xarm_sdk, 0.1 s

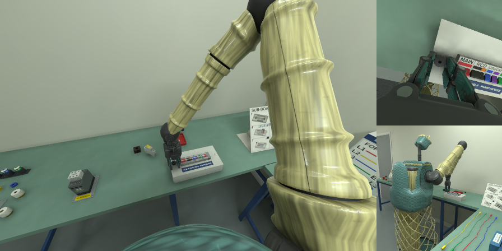R 545 -72 86, 0 -1 -100, -2 -100 1, 28. Base. Camera 132 -23 675, 75 -23 -62, -30 -96 0
arm.set_servo_cartesian([544.6, -72.3, 86.3, 179.6, 0.2, -1.4])
arm.set_gripper_position(215)
base.move(0.0, 0.0, 0.0)

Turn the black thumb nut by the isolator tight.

arm.set_servo_cartesian([572.0, -75.0, 85.2, 179.7, 0.2, -1.6])
arm.set_gripper_position(213)
